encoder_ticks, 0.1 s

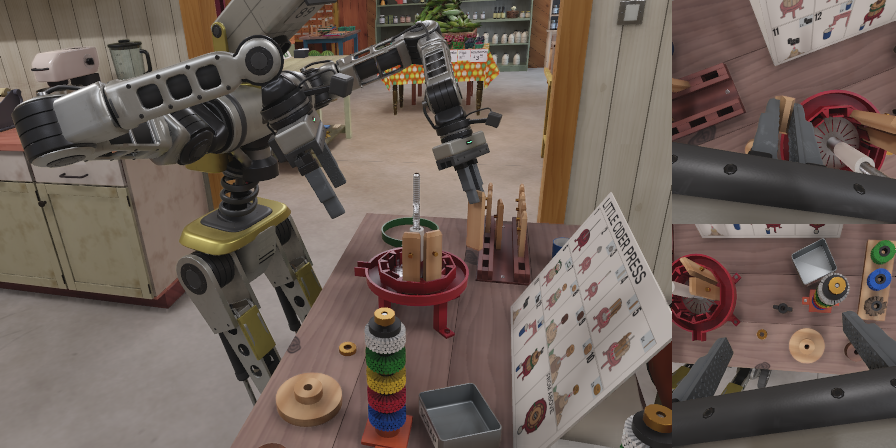R joints 144 72 -122 113 -72 78 10, 426 -296 1127, 37 20 -91, 49 -87 0, 110. L joints 113 29 -116 101 -93 57 55, 522 81 997, 40 -13 -91, -32 -95 0, 11. Torso joints 410. Base. Camera 802 -896 1394, -49 77 -41, 86 51 -6
3688,2871,665,3338,1223,2938,2163,110,3339,2377,731,3192,992,2700,2669,11,410,0,0,2048

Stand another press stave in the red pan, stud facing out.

3688,2871,665,3339,1223,2938,2163,110,3308,2378,780,3154,1064,2680,2415,8,409,0,0,2048
